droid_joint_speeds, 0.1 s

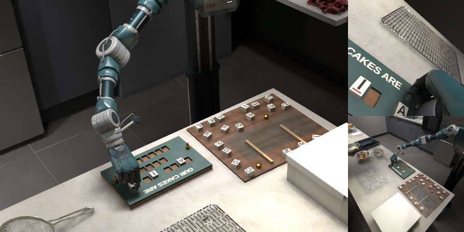R joints 34 53 -32 51 88 -47 -44, 586 -492 42, 1 0 -100, 96 27 1, 24, tips 15 19 125, 15 74 126, 6 43 69, -10 41 60, -22 40 55. Torso joints 888. Base. Camera 1990 -693 1268, -80 21 -57, 30 95 -7

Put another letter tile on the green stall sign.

[-0.11, 0.32, 0.00, 0.67, -0.08, -0.15, 0.44, 0.74, 0.000, 0.000, 0.000, 0.000, 0.000, 0.000, 0.000, 0.000, 0.000, 0.000, 0.000, 0.000, -0.010, 0.008, -0.001, 0.000, 0.000, 0.000, 0.00]
